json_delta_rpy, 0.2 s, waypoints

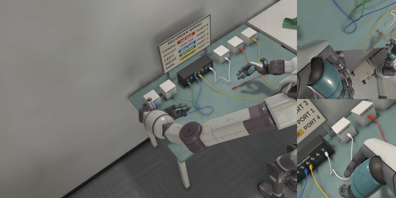R 558 -39 116, 37 76 -54, 74 -59 -32, 9, tips 21 37 153, 24 79 155, 9 54 93. L 537 425 215, -49 -77 41, 18 37 91, 11, tips 21 -36 153, 23 -80 155, 9 -54 93. Base. Camera -248 924 1560, 58 -21 -79, -55 -81 -19

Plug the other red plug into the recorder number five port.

{"right": {"position": {"x": -10.6, "y": -10.2, "z": -7.4}, "rotation": {"roll": -4.2, "pitch": -4.4, "yaw": 7.2}, "thumb": {"thumb_x": 0.0, "thumb_y": 0.2, "thumb_z": -0.7}, "index": {"index_x": -0.1, "index_y": 0.3, "index_z": 0.1}, "middle": {"middle_x": 0.1, "middle_y": 0.0, "middle_z": 0.3}}, "left": {"position": {"x": -0.3, "y": -0.1, "z": -0.2}, "thumb": {"thumb_x": 0.4, "thumb_y": -0.5, "thumb_z": -0.1}, "middle": {"middle_x": 0.0, "middle_y": 0.1, "middle_z": -0.3}}, "base": {"forward": 0.0, "left": 0.1, "turn_left": 0.0}}
